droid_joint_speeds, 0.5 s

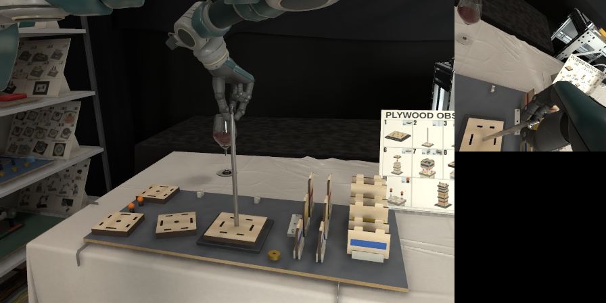R joints 90 76 -103 128 45 -74 84, 470 -288 330, -1 0 -100, 92 -40 -1, 7, tips 13 34 124, 24 55 125, 5 57 125, -10 42 56, -22 42 51. Torso joints 808. Base. Camera -344 -565 498, 90 32 -29, 32 -95 -5

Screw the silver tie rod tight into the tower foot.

[-0.02, 0.21, 0.04, -0.16, 0.50, 0.71, -1.34, 0.86, 0.003, 0.002, 0.000, 0.000, 0.008, 0.000, 0.002, 0.006, 0.000, 0.000, -0.002, 0.011, 0.000, -0.002, 0.008, 0.000, 0.000, 0.000, 0.000]
